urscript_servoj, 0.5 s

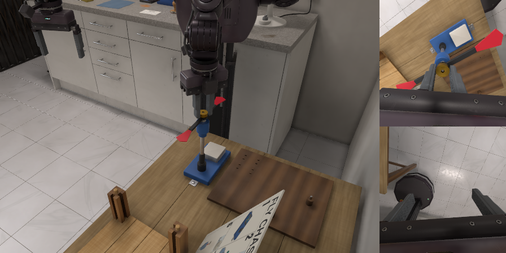R joints -8 131 6 106 -73 37 117, 415 -429 1125, 0 0 -100, 0 -100 0, 110. L joints 129 0 -136 87 -46 42 -150, 526 19 1035, 0 0 -100, -56 83 0, 25. Torso joints 756. Base. Camera 1183 109 1480, -79 -15 -60, -18 98 -1
servoj([-0.1359, 2.2801, 0.1075, 1.8532, -1.2741, 0.6488, 2.0438]) # right
rq_move(0) # right
servoj([2.2579, 0.0064, -2.3806, 1.5111, -0.8027, 0.7260, -2.6147]) # left
rq_move(197) # left
set_torso([0.756])
set_base([0.000, 0.000, 0.0000])

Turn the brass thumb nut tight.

servoj([2.2592, 0.0042, -2.3820, 1.5109, -0.8011, 0.7289, -2.6218]) # left
rq_move(139) # left
